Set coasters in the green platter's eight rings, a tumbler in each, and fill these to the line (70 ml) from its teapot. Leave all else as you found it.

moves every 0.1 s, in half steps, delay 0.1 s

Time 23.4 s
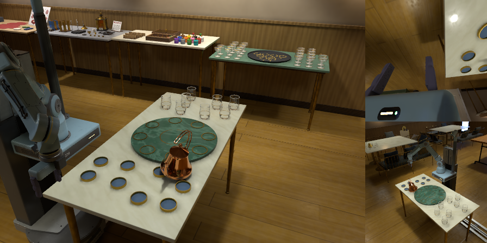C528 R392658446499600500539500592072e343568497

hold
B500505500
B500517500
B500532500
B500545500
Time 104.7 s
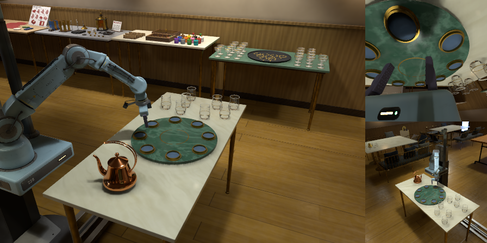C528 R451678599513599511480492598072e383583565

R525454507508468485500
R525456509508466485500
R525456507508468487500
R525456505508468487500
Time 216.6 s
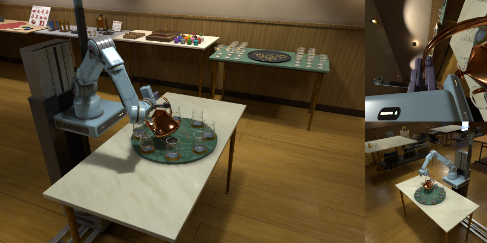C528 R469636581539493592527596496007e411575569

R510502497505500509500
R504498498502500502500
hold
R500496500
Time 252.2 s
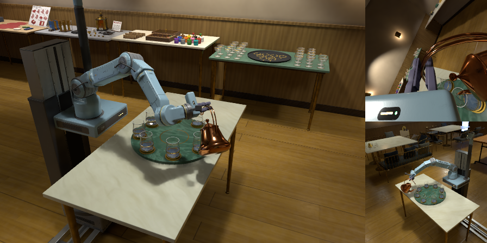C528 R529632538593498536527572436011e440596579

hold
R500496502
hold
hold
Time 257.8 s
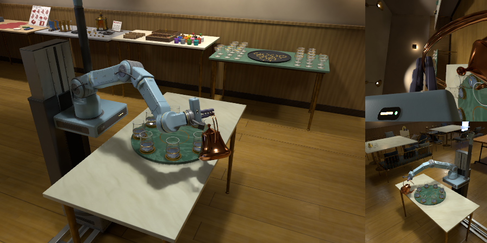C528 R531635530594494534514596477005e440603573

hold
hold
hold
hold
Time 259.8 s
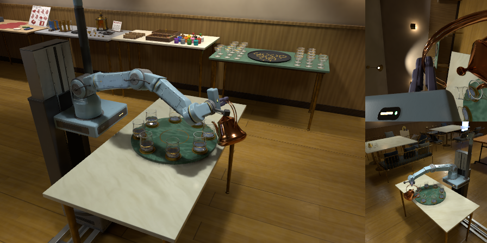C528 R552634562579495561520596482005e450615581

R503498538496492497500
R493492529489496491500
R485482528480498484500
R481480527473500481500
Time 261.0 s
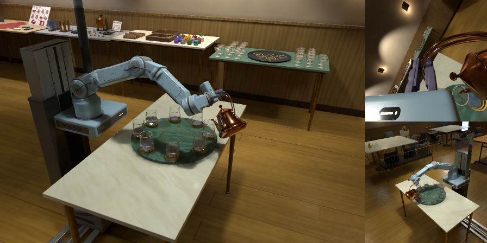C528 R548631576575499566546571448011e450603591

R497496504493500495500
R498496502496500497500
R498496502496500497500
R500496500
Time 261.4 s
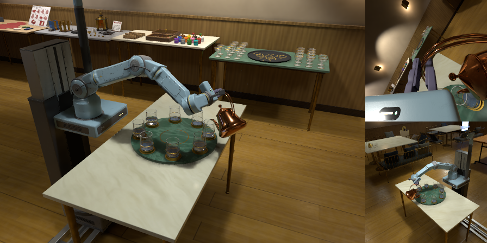C528 R547631576575500566548568445011e450602591

R500496500
hold
hold
hold
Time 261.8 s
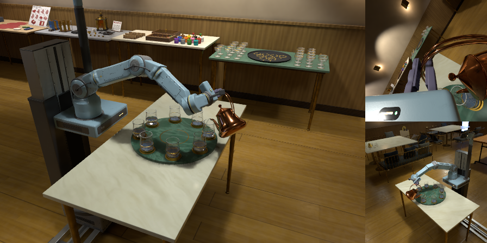C528 R547631576575500566548568445011e450602591

hold
R500496500495498495500
R500496498493498493500
R498498500493498493500
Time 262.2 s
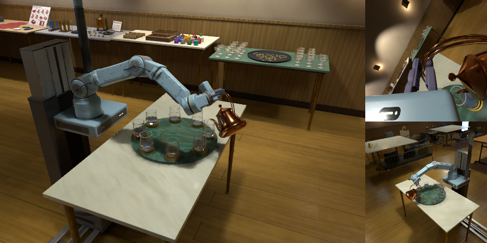C528 R547631576574500567550567445011e450602591

hold
R498496502496500497500
hold
hold
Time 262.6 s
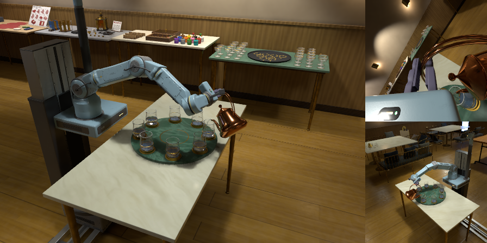C528 R547631576574500567551565444012e450603590

hold
hold
R498496502
hold
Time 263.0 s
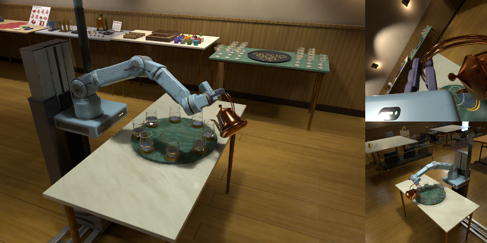C528 R547631576574500567551565444012e450602591

R498494502496500497500
hold
hold
hold
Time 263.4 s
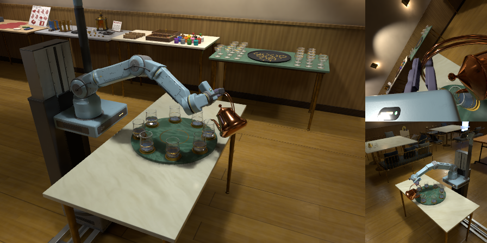C528 R547631577574500567551565443012e450602591

hold
hold
hold
R498496502
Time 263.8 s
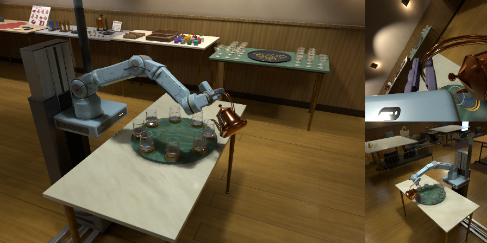C528 R547631577574500567551565443012e450602591

hold
hold
R500496500496500497500
R498496500
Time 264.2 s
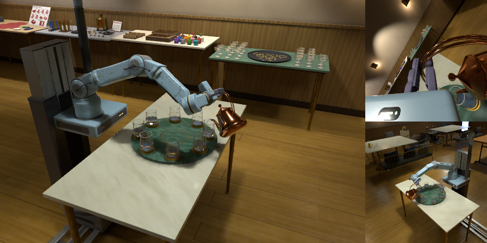C528 R547631577574500567551565443012e450602591

hold
R498496502498500496500
hold
hold
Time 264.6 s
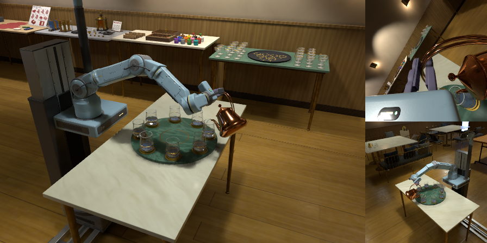C528 R546631577574500567551564443012e450601591

hold
hold
hold
R498496502
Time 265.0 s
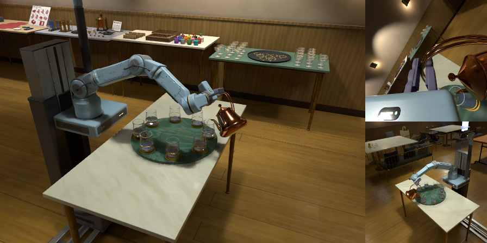C528 R546631577574500567552564443012e450601591

hold
R498496502496500497500
R502498498498500498500
R510502485509500505500
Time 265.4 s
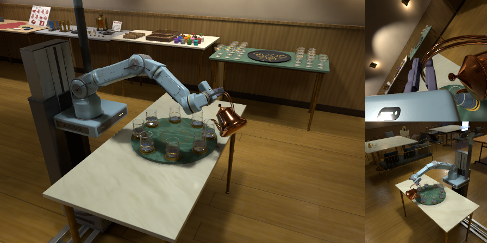C528 R546631577574500567552564443012e449601591

R519508472520500514500
R519508473527500519500
R512502484527500519500
R505498493527500519500
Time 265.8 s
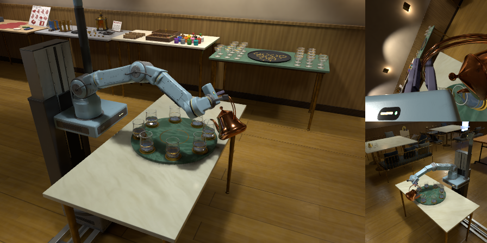C528 R550633573574498567543578455011e451608588

R503500494527502519500
R505498491528502519500
R507500489527500519500
R508504487520500514500
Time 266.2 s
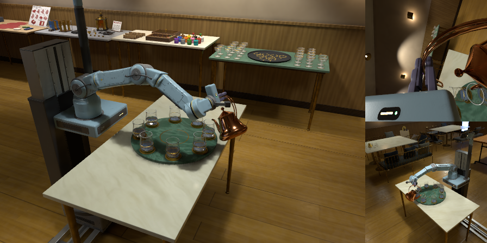C528 R551633571575495566529592473006e451611586

R507504489513500508500
R503500496
hold
hold
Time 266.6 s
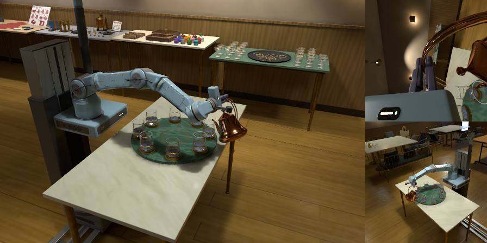C528 R552635569575495566523596482006e452616584

R500496500500500498500
hold
hold
hold
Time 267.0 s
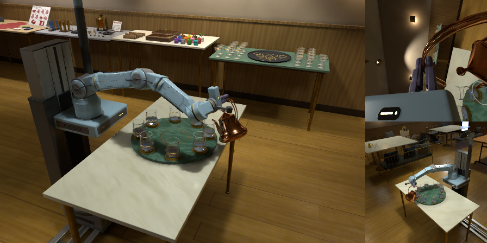C528 R553635569575494566523596482006e452616584

hold
hold
hold
hold
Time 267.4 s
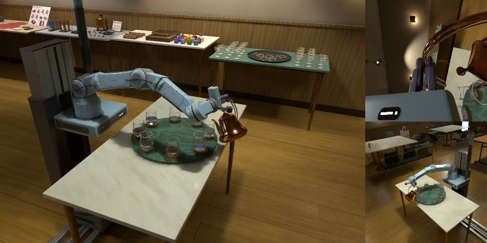C528 R553635569575494566523596482006e452616584

hold
hold
hold
R498496500500500500500
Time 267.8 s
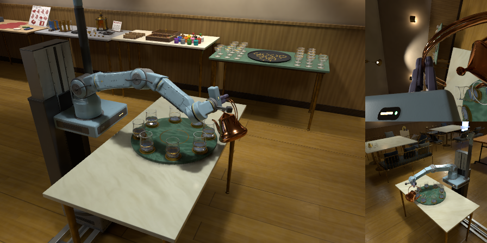C528 R553635569575494566523596482006e452616584

hold
R500496502498500498500
hold
hold
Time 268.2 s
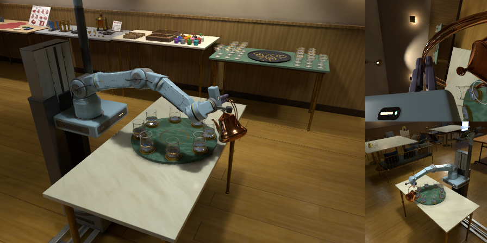C528 R553635569575495566522596482006e452616584

hold
hold
hold
hold
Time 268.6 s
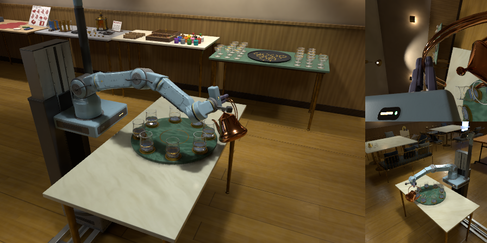C528 R553635569575495566522596482006e452616584

hold
hold
hold
hold
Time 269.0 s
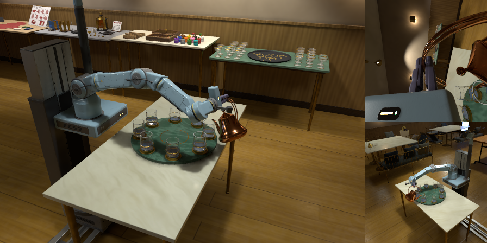C528 R553635569575495566522596482006e452616584

hold
hold
hold
hold
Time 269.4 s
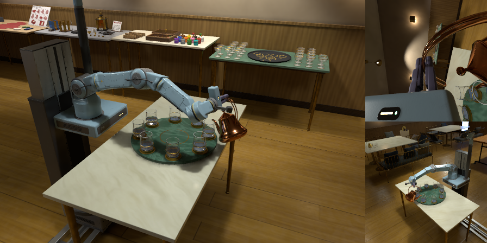C528 R553635569575495566522596482006e452616584

hold
hold
hold
R505482507500498498500
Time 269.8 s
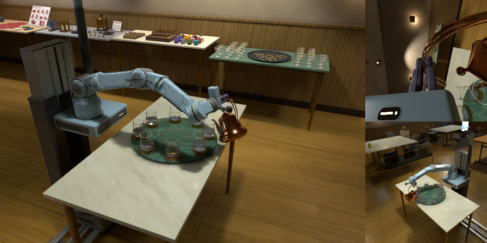C528 R553635569575495566522596482006e452616584

R510468517500496498500
R516464534498492498500
R518472548498486498500
R512480567500480498500
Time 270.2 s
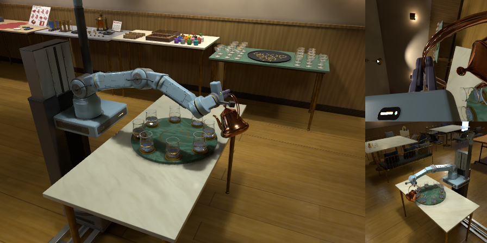C528 R555629574572495569523596483006e452616585

R502488580500474498500
R491492594498468498500
R484502597498466498500
R473508592498466498500
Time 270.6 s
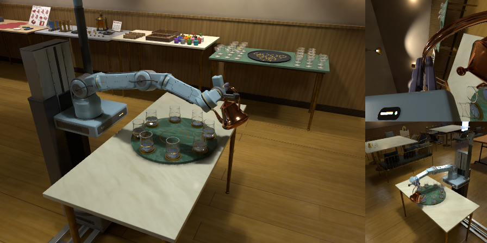C528 R555628592557495582525596488006e456620590

R468514585498468498500e515494540
R466518567500472498500
R466520555500476498500
R474514535498482498500
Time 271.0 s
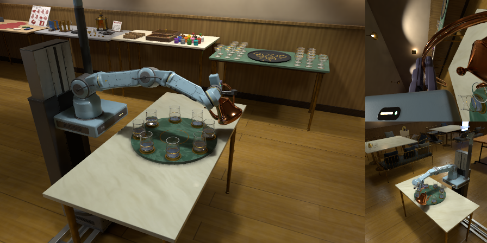C528 R549632609537495593527596494006e459619598

R479508527497488494500
R476498517494494485500
R471486514489498477500
R469480512486500469500
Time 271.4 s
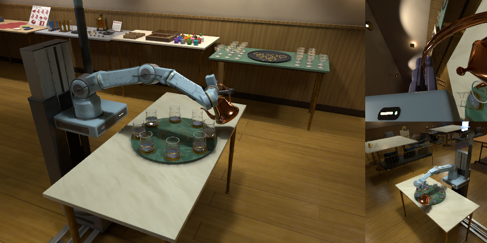C528 R544633614530496595533594494006e459615601

R475488511486500467500
R485494508486498467500
R490494503486498465500
R490494503485500464500
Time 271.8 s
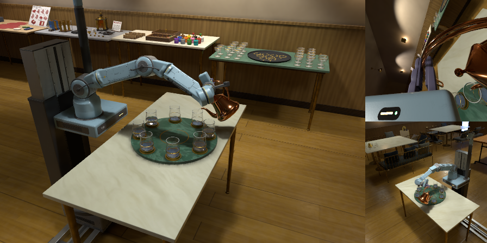C528 R540631616529499596553583485007e456606603

R488494503486500465500
R488494503488500471500
R488494503491500477500
R490494503492500483500
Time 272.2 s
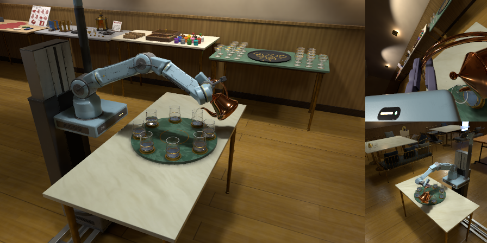C528 R537631617529501596569569478010e454602602

R492492503495500489500
R496496502497500490500
R496496502497500490500
hold
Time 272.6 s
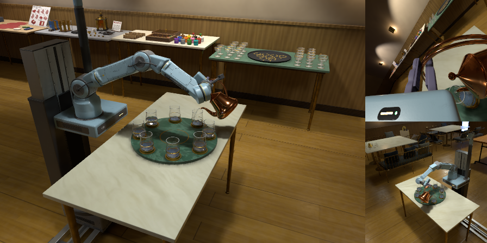C528 R536630618529502596574563476011e453599603

hold
hold
hold
hold
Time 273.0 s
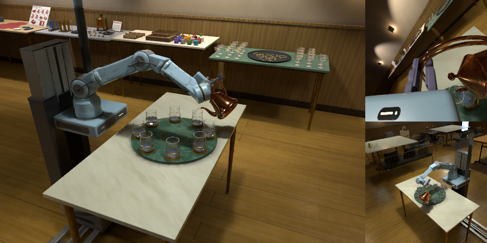C528 R536630618529502596574563476011e453599603

hold
hold
R496496500
R492494503
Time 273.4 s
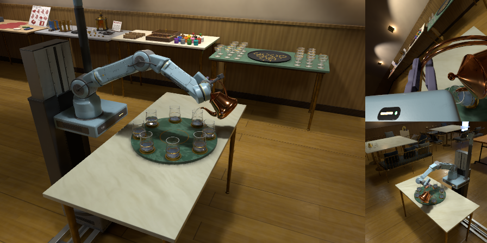C528 R536630618529502596574563476011e453599603

hold
hold
hold
R500498500499498494500
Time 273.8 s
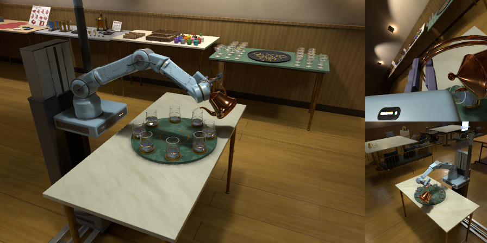C528 R535630618529502596574563476011e452597603

hold
hold
R498496500
hold
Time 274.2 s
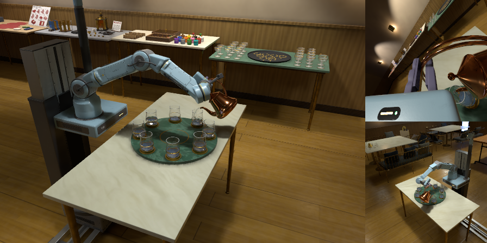C528 R535630618528502596575562476011e452598603

hold
hold
hold
hold
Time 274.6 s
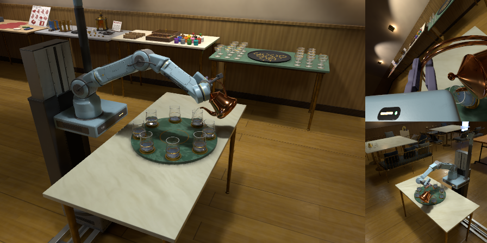C528 R535630618529502596575562476011e452598603

hold
hold
hold
hold
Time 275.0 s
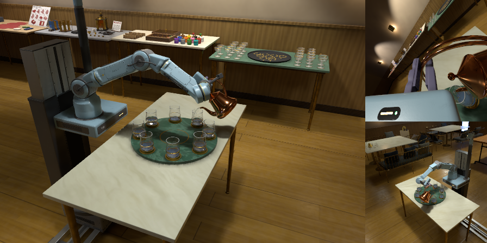C528 R535630618528502596575562476011e452598603

hold
R498496500
hold
hold
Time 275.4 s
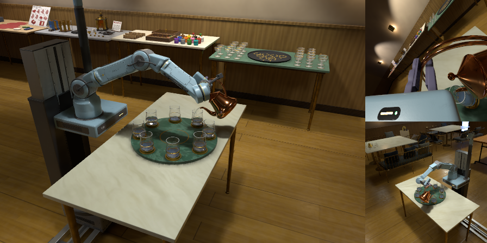C528 R535630618529502596575562476011e452598603

hold
hold
hold
hold
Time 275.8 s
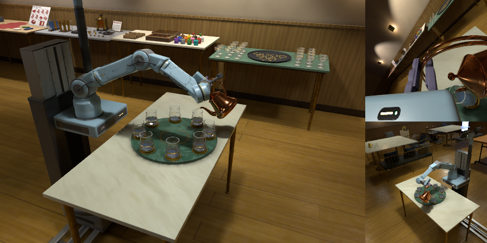C528 R535630618529502596575562476011e452598603

hold
R502498500500500500500
R515502494505500511500
R529506486511500523500
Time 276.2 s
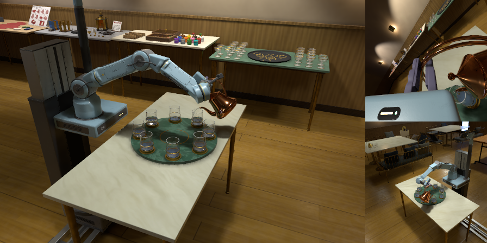C528 R535630618528502596573564477011e452598603

R529508486514500529500
R517502494514502529500e515530504
R508496497514502529500e509514509
R506498499514500531500
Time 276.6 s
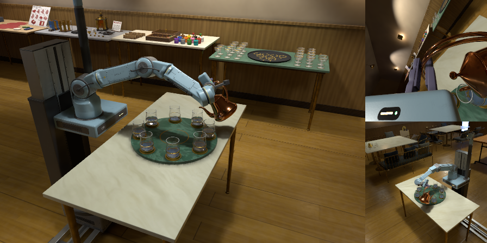C528 R540632616529499596556581484010e456607602

R511500495514500531500
R515504494514500529500
R513504494508500519500
R509502495505500509500
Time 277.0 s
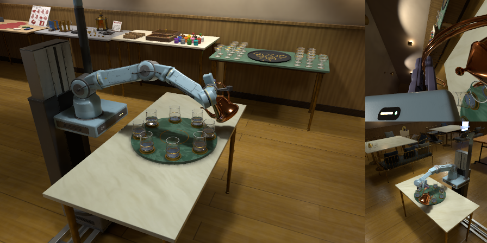C528 R543633615529496596536593493006e458612602

hold
hold
hold
hold
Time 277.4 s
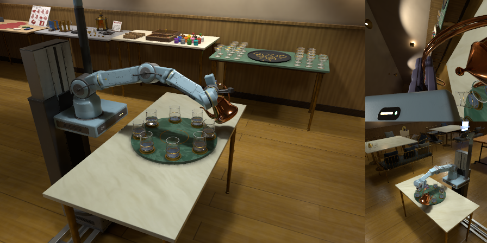C528 R544633614529495595533594494006e459614602

R500498500500500500500
hold
hold
hold
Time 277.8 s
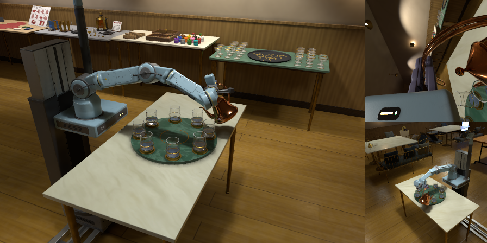C528 R544633614529496595532595494006e459614602

hold
hold
hold
hold
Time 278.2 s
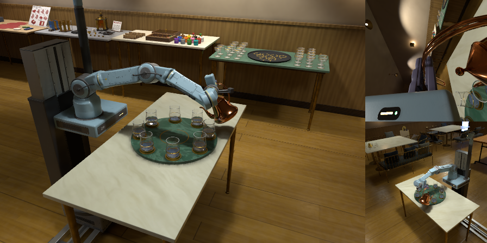C528 R544633614529496595532595495006e459614602

hold
hold
hold
hold
